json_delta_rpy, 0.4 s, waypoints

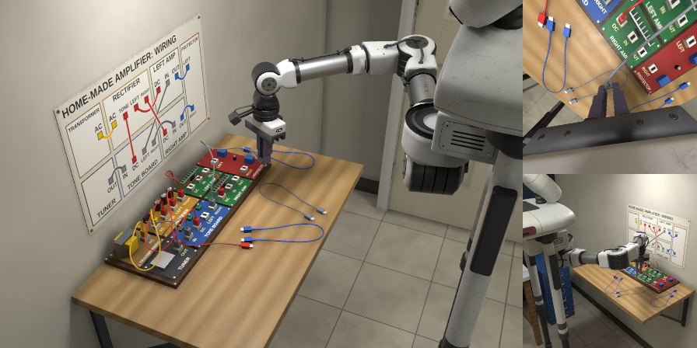R 678 -139 134, 3 6 -100, 89 -45 0, 13. Base. Camera 150 935 959, 36 -72 -59, -90 -43 -3

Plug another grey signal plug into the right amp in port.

{"arm": {"position": {"x": 66.3, "y": 15.7, "z": 37.9}, "rotation": {"roll": 18.7, "pitch": -9.1, "yaw": 16.3}, "grip": 0.00}}
